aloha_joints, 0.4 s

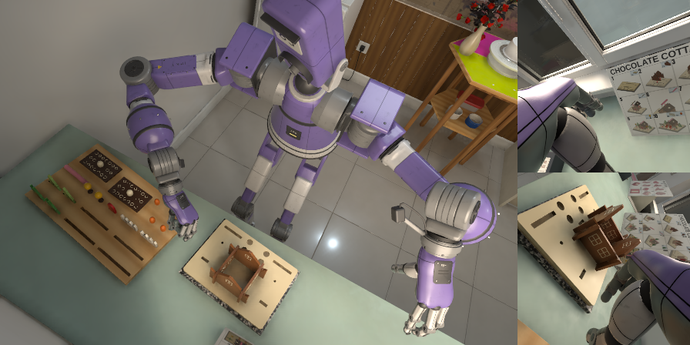R joints 86 62 -77 118 70 -39 -36, 483 -139 102, 43 -4 -90, 12 99 2, 24, tips 15 20 124, 15 73 125, 6 43 74, -10 40 66. L joints 100 69 -32 109 62 -114 50, 463 399 396, 0 0 -100, -86 -50 0, 96, tips 15 12 123, 21 -106 124, 4 -106 125, -13 -107 122. Torso joints 435. Base. Camera 802 145 1057, -55 -16 -82, -47 87 14
[1.753, 1.199, -0.556, 1.908, 1.086, -1.995, 0.871, 1.00, 0.015, 0.012, 0.123, 0.021, -0.106, 0.124, 0.004, -0.106, 0.125, -0.013, -0.107, 0.122, 1.496, 1.091, -1.347, 2.062, 1.227, -0.688, -0.627, 0.25, 0.015, 0.020, 0.124, 0.015, 0.073, 0.125, 0.006, 0.043, 0.074, -0.010, 0.040, 0.066, 0.435, 0.000, 0.000, 0.000]

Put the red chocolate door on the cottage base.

[1.754, 1.198, -0.556, 1.908, 1.085, -1.997, 0.870, 1.00, 0.015, 0.012, 0.123, 0.021, -0.106, 0.124, 0.004, -0.106, 0.125, -0.013, -0.107, 0.122, 1.417, 1.312, -1.336, 1.999, 1.487, -0.502, -1.065, 0.18, 0.015, 0.024, 0.124, 0.015, 0.069, 0.125, 0.006, 0.043, 0.074, -0.010, 0.041, 0.065, 0.435, 0.000, 0.000, 0.000]
